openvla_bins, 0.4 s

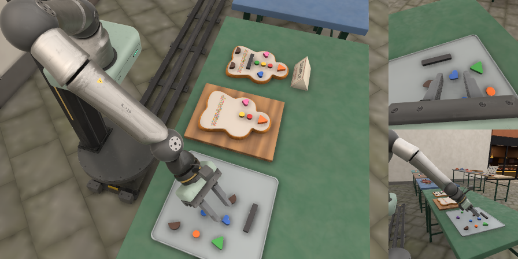R 67 203 751, 58 75 31, -59 66 -47, 39. Camera 783, 1 -57 -82

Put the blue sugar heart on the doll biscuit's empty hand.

138 144 138 128 128 128 91
